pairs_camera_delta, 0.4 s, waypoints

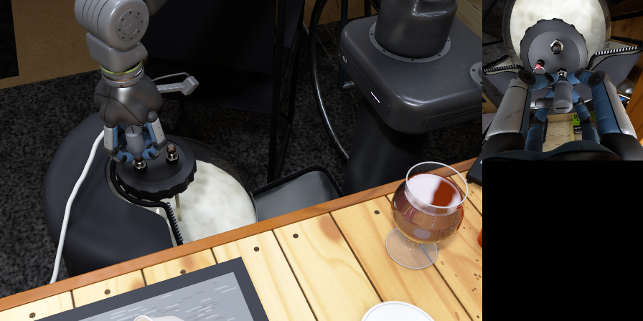R -170 -22 924, 0 68 74, -55 61 -57, 27, tips 0 -20 145, 20 0 145, 0 22 146, -22 0 146. Camera 1517, 1 -68 -74

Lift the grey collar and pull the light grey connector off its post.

position x=+0 y=-13 z=-13 rotation rx=-0.2 ry=-0.1 rz=-0.6 grip=-14 thumb thumb_x=+0 thumb_y=+12 thumb_z=-6 index index_x=-17 index_y=-2 index_z=-9 middle middle_x=+1 middle_y=-19 middle_z=-10 ring ring_x=+19 ring_y=+1 ring_z=-10
